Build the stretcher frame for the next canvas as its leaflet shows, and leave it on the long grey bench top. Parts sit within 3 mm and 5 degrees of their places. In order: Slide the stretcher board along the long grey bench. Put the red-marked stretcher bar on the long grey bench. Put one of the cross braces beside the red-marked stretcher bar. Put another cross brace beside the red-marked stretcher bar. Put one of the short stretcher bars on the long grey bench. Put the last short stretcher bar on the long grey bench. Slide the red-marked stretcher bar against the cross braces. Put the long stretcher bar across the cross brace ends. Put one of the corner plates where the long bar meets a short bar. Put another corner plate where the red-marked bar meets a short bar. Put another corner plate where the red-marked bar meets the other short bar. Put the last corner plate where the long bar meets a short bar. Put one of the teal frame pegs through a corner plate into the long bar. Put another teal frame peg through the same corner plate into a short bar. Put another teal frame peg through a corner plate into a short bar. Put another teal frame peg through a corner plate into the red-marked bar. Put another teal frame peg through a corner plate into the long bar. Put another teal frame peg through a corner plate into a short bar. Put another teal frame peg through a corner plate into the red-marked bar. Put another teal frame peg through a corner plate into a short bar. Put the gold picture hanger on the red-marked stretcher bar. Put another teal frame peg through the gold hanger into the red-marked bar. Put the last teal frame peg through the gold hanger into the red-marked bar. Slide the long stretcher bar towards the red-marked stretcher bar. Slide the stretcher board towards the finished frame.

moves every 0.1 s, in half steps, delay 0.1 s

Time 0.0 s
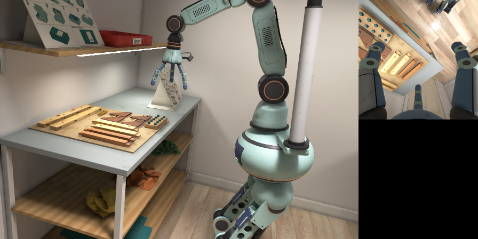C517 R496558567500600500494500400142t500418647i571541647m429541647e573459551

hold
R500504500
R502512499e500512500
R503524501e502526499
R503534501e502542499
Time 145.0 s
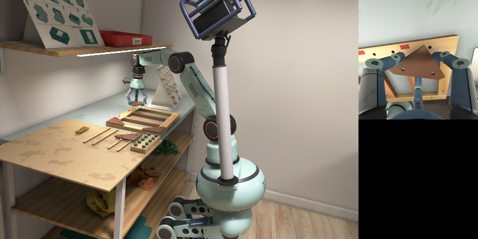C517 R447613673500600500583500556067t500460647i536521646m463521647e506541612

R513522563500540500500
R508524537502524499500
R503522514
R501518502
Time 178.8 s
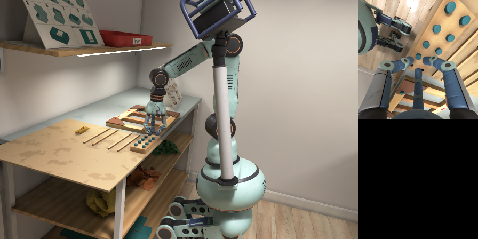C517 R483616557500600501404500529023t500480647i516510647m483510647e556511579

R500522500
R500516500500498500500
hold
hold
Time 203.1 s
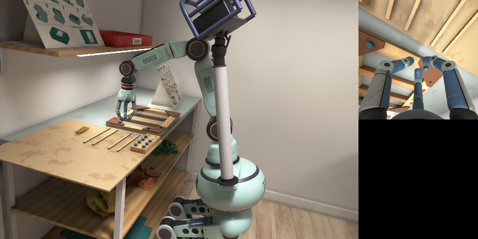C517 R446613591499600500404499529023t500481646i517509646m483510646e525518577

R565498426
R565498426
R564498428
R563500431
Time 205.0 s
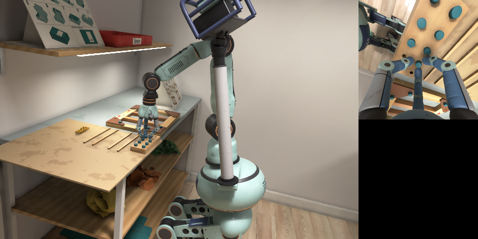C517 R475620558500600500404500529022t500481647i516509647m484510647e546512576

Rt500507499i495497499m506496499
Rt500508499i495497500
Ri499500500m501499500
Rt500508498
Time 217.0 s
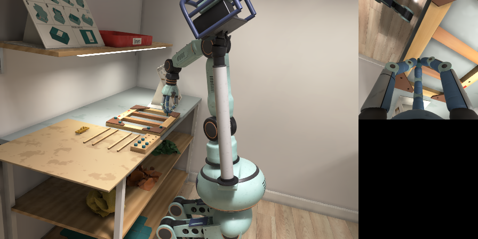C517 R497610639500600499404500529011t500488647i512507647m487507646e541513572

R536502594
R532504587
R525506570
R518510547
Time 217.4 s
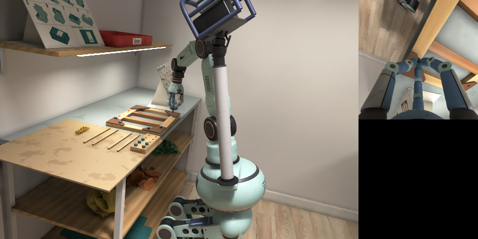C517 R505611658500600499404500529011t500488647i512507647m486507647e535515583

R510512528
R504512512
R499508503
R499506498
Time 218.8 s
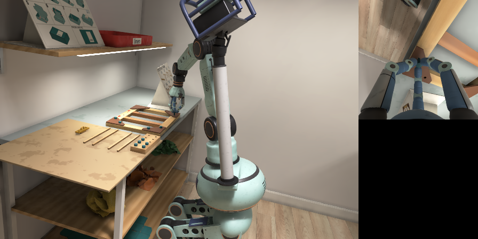C517 R506617663500600500404500529011t500488647i512507647m486507647e533517590

R500502500
hold
hold
R502506499
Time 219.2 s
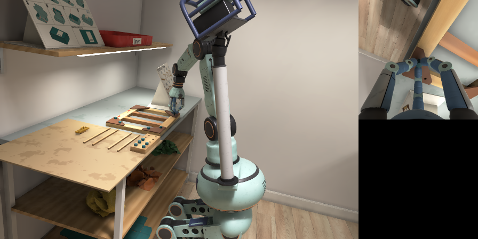C517 R506618663500600500404500529011t500489647i512507647m487508647e533518590

R501512497
R501514497
R501512497
hold
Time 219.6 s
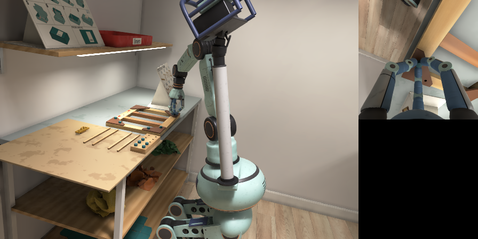C517 R506620663500600500404500529011t500489647i512507647m487508647e532518591

R500502500
hold
hold
Rt500502499i498499499m502499499
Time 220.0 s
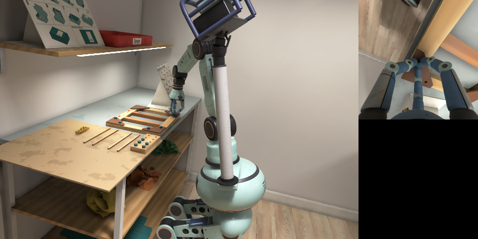C517 R507621663500600500404500529011t500489647i512507647m487508647e532518591

Rt500501500i499500500m500500501
Rt500498500i502501500m498501500
Rt500495500i504502500m496502500
Rt500492500i505503500m494503500
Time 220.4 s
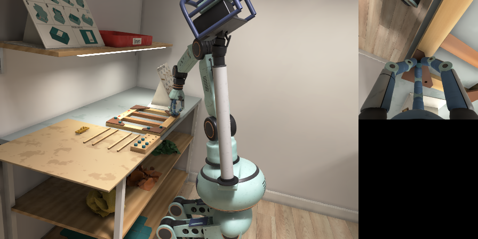C517 R507621663500600500404500529014t500488647i514508647m486508647e532518591

Rt500492500m494503500
Rt500493500m495503500
Rt500498500
R500494500t500501500m499501500
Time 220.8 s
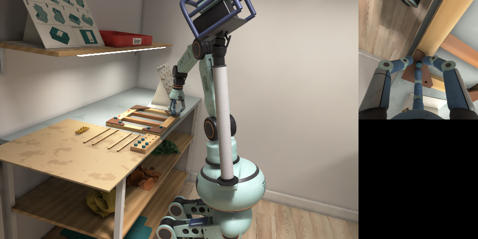C517 R507621663500600500404500529027t500479647i517510647m480511646e532518591

R500482500m501500500
R496476488i499500500m503498500
R491480469i499499500m503498500
R483486441500502500500
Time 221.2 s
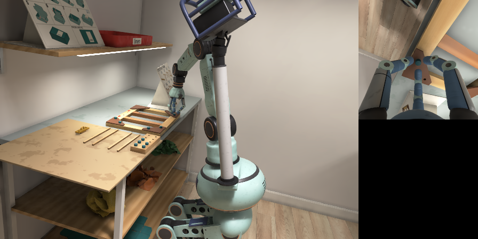C517 R506618661500600500404500529025t500480647i517510647m481511646e533517589

R476490420
R473492404
R469494397
R467496393
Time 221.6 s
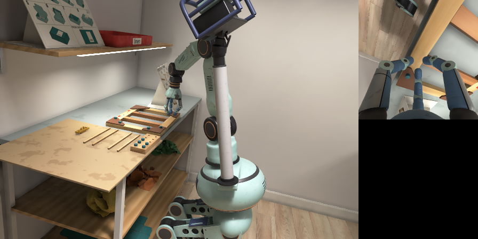C517 R501616643500600501404500530024t500480647i517510647m483510646e537514577

R467496393
R468496395
R467496393
R466496391
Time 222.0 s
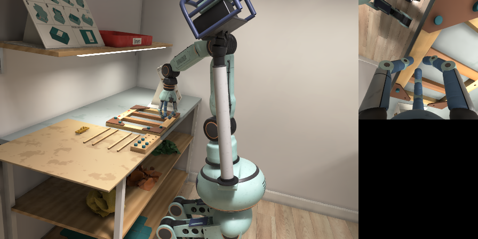C517 R494615620500600501405500530023t500480647i517510647m483510646e547512567

R468496390
R466496391
R466496391
R466496391
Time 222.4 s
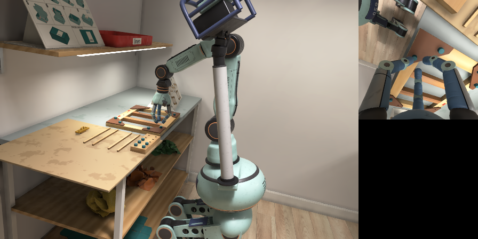C517 R486614596500600501405500530023t500480647i517510647m483510646e557511567

R467496393
R466496391
R467498393
R468500395
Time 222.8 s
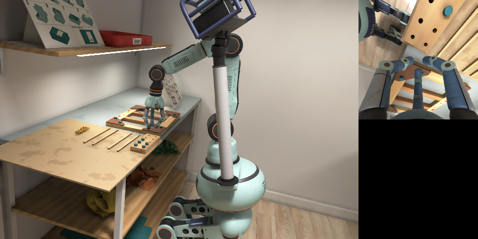C517 R479613573500600501405500530023t500480647i517510647m483510646e557511574

R471502400
R473510413
R479520434
R488526459
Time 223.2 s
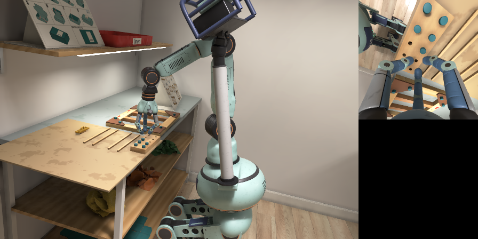C517 R473615554500600501405500530023t500480647i517510647m483510646e548512576

R495528482
R498526496
R498520501
R500510500
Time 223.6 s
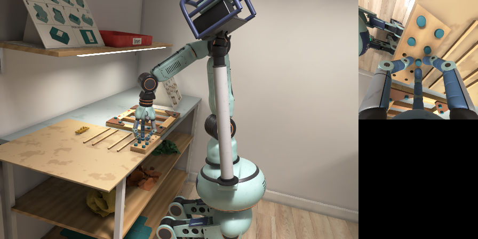C517 R472620550500600500405500530023t500480647i517510647m483510646e542513575

R500506500
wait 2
Rt500505500i496498500m504498500
hold
Rt500505500i495497500m504498500
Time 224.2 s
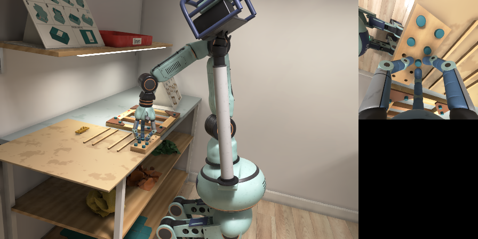C517 R472620550500600500405500530023t500480647i517509647m483510646e542513575

Rt500506500i495497500m504498500
Rt500506499i495497500m504498500
Rt500507499i499500500m501500500
Rt500508499i500500499
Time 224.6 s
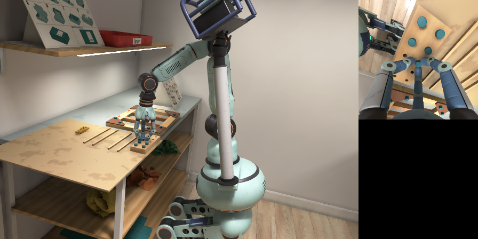C517 R473620550500600500405500530014t500483648i512507647m487507647e542513575

Rt500504498i496498498m504498498
Ri494496498m506497498
Ri494496498
R498502501i495498498m505498498
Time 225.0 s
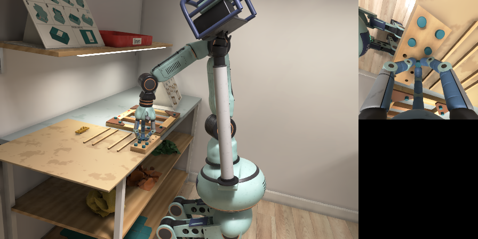C517 R472620550500600500405500530012t500485647i511506647m487507647e542513575

R498492501
R498476501
R500460500
R503458510
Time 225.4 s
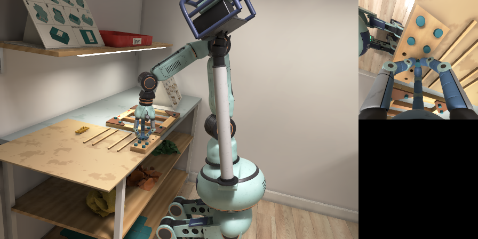C517 R472618550500600500405500530011t500486647i511506647m488507647e543513575

R506464529
R509474552
R513484577
R518492595
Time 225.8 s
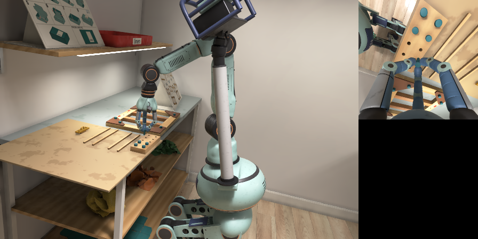C517 R473610556499600500405500530011t500486647i511506647m488507647e550512577

R520498603
R519500605
R519500605
R520500607
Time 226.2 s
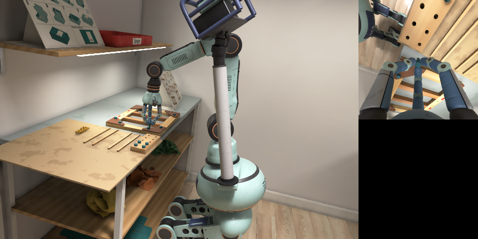C517 R477609577499600499405500530011t500486647i511506647m488507647e556511573

R520500604
R520500604
R519500605
R519500605
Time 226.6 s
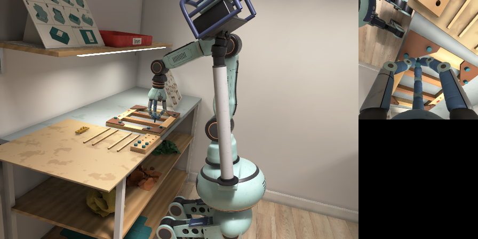C517 R482609600499600499405500530011t500486647i511506647m488507647e554511568

R520500607
R520500607
R519502605
R520502607
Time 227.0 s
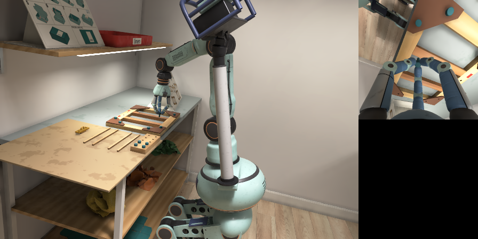C517 R486608623499600499404500530011t500486647i511506647m488507647e545512569

R521500606
R520500607
R519502605
R520502604
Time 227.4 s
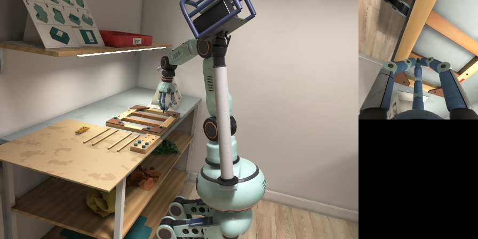C517 R491608645499600499404500530011t500486647i511506647m488507647e536515579

R520502604
R518506599
R514510587
R513514568
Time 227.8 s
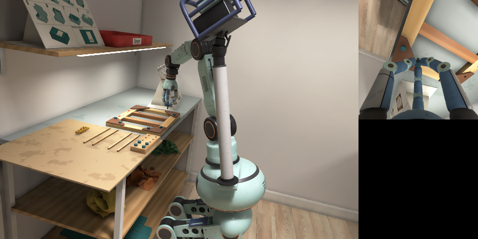C517 R495608668500600499404500529011t500486647i511506647m488507647e530519594

R510520545i496497498m506499498
R504520525
R500516509
R500510500
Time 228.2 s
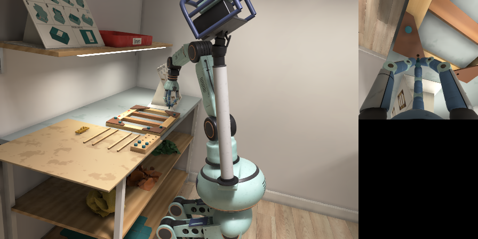C517 R497612679500600499404500530011t500486647i511506647m488507647e528523602

R500506500
R500502500
hold
hold
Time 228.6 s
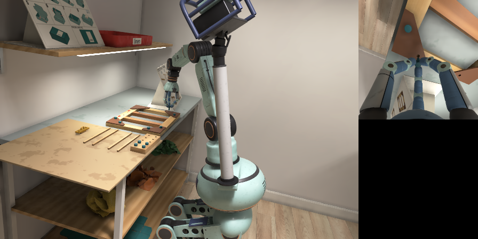C517 R497614679500600500404500530011t500486647i511506647m488507647e528524603

hold
R500510500
R502518499
R501518497i494498497m505498497
R499516498
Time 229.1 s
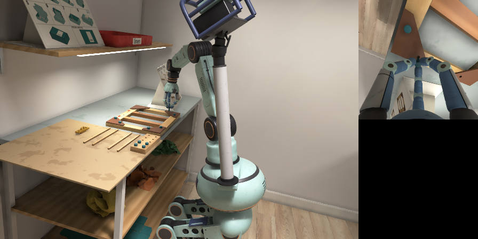C517 R497616679500600500404500530011t500486647i511506647m488507647e527524603

R500512500
R501506502
R500502500
hold
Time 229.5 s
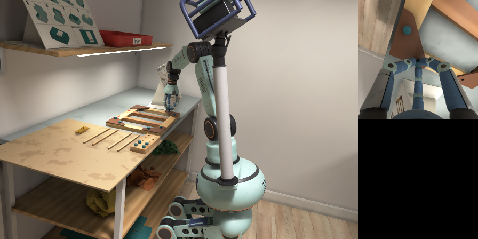C517 R497618679500600500404500530011t500486647i511506647m488507647e527524604

hold
hold
R500506500
R500514500
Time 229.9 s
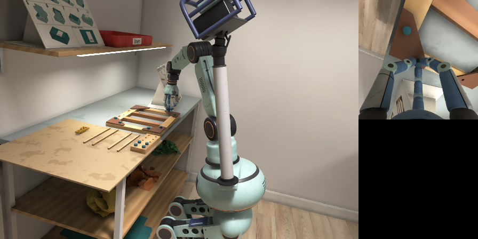C517 R497618678500600500404500530011t500486647i511506647m488507647e527524604

R500514500
R500512500
hold
hold
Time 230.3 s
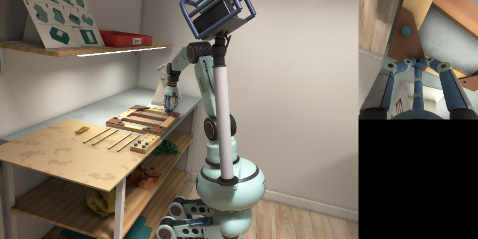C517 R497620679500600500404500530011t500486647i511506647m488507647e527525604

hold
Rt500501500i497499499m502499499
Rt500499500i499500500m501500500
Rt500498500i502501500m498501500
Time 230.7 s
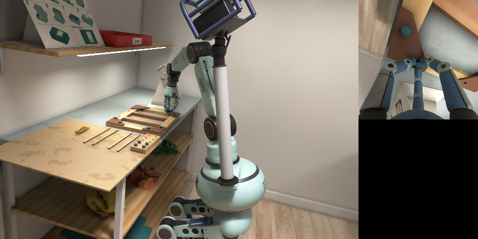C517 R497621678500600500404500530012t500486647i511506647m487507647e526525605

Rt500496500i504502500m497502500
Rt500495500i506504500m495503500
Rt500497500i505503500m497502500
Ri503502500
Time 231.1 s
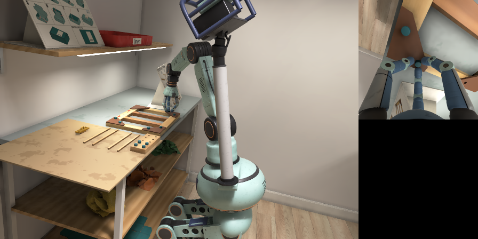C517 R497621678500600500404500530021t500481647i515509647m484509647e526525605

hold
R500494500
R500480500
R498470488
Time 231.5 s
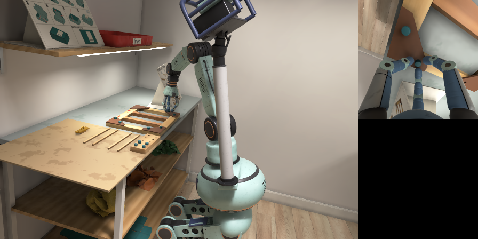C517 R497620678500600500404500530023t500481647i517510647m483510647e527525604

R495468464
R490474438
R489484413
R486490399
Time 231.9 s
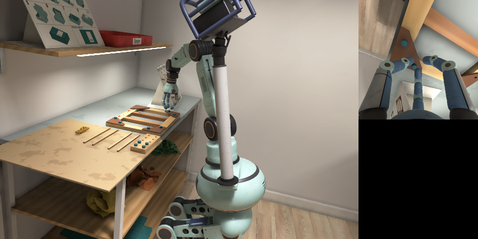C517 R496614669500600500404500530023t500481647i517510647m483510647e529521597

R485494393
R487498392
R487500392
R486498390
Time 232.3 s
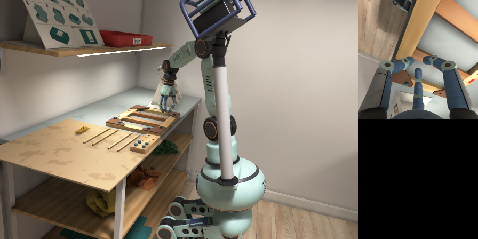C517 R493613645500600501404500530023t500481647i517510647m483510647e535515581

R486498390
R485498393
R484498391
R486498390
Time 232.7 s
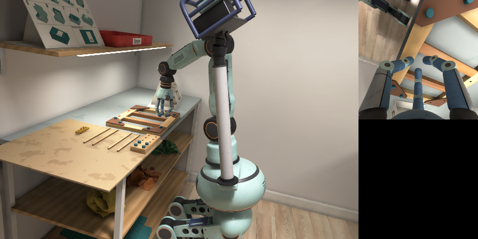C517 R489613621500600501405500530023t500481647i517510647m483510647e545512569

R486500390
R483500389
R484498391
R486498390
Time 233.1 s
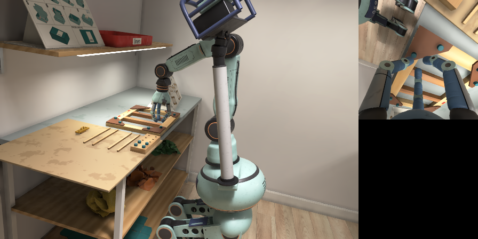C517 R486613598500600501405500530023t500481647i517510647m483510647e556511567

R485500388
R483500389
R483498389
R484498391
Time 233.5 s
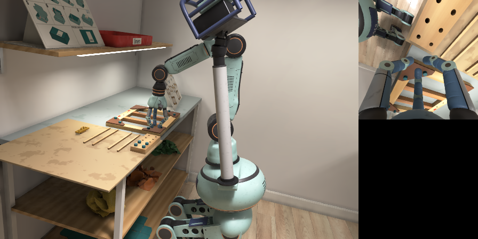C517 R483613574500600501405499530023t500481647i517510647m483510647e560511573

R483500389
R484502391
R486504399
R488510412
